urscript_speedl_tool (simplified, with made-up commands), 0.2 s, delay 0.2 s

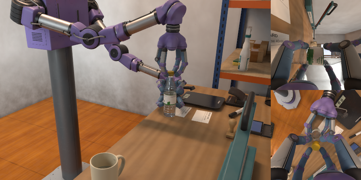R 161 316 1093, 0 100 0, 78 0 -62, 44, tips 0 -32 179, 32 0 179, 0 32 179, -32 0 179. L 166 440 1087, -17 1 -98, 69 -71 -13, 77, tips 0 48 177, 48 2 177, -1 -48 177, -50 -1 177. Camera 530, 0 35 94, 100 0 0

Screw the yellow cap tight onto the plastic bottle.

right: speedl(in_tool([-0.017, 0.007, -0.007, 0.00, 0.00, 0.00]), a=5)
right: rq_move(225)
right: set_thumb([0.000, 0.050, 0.000])
right: set_index([-0.054, 0.000, 0.000])
right: set_middle([0.000, -0.049, -0.002])
right: set_ring([0.055, 0.000, 0.000])
left: speedl(in_tool([0.000, 0.000, 0.000, 0.00, 0.00, 0.00]), a=5)
left: rq_move(174)
left: set_thumb([0.000, 0.000, 0.000])
left: set_index([0.000, 0.000, 0.000])
left: set_middle([0.000, 0.000, 0.000])
left: set_ring([0.000, 0.000, 0.000])
